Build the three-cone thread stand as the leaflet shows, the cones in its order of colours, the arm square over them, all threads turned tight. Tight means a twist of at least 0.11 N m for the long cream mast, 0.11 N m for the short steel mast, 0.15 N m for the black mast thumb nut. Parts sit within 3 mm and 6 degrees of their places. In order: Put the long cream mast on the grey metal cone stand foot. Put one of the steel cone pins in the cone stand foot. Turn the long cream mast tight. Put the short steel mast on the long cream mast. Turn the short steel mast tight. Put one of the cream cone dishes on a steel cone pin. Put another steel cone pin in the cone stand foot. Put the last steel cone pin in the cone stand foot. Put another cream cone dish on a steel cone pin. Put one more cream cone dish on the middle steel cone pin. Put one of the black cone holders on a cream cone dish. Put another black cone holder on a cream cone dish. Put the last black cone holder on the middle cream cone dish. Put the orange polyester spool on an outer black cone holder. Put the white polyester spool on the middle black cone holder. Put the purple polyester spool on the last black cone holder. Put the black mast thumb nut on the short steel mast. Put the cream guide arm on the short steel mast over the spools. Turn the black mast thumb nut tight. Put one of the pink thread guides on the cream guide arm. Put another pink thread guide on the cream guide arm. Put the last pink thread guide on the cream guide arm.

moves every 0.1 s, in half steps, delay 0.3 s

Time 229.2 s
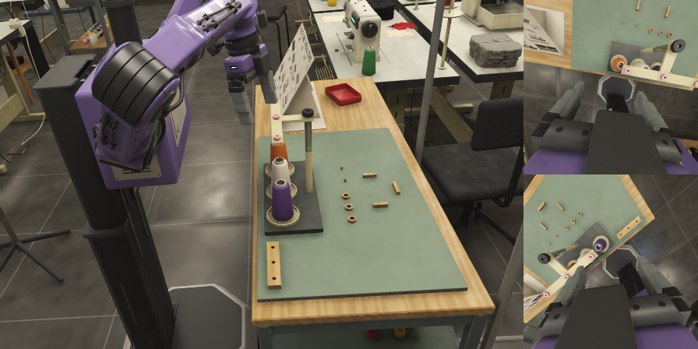C534 R492605464515598491452500413094e455555390 L491605539517598500501500400094e447563615

hold
hold
hold
hold
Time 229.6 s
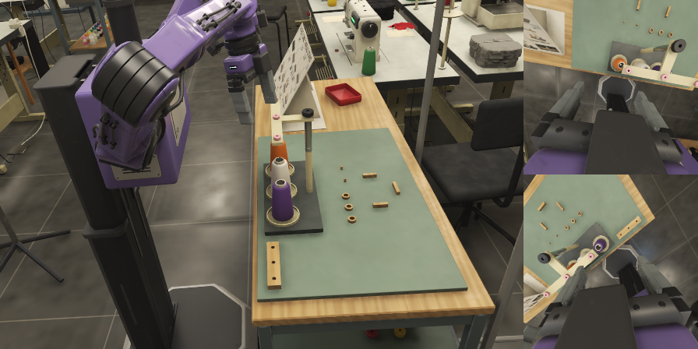C534 R492605464515598491452500413094e455555390 L491605539517598500501500400094e447563615

hold
hold
hold
hold
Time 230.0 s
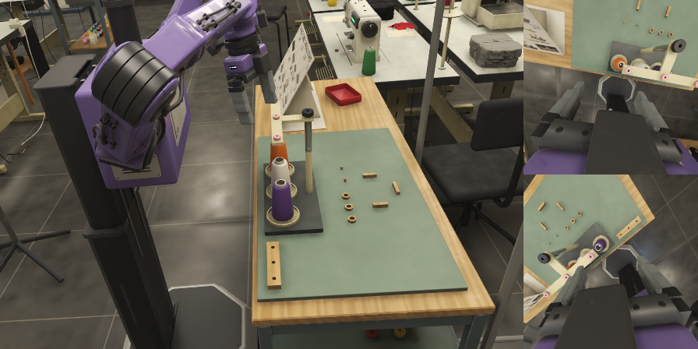C534 R492605464515598491452500413094e455555390 L491605539517598500501500400094e447563615

done
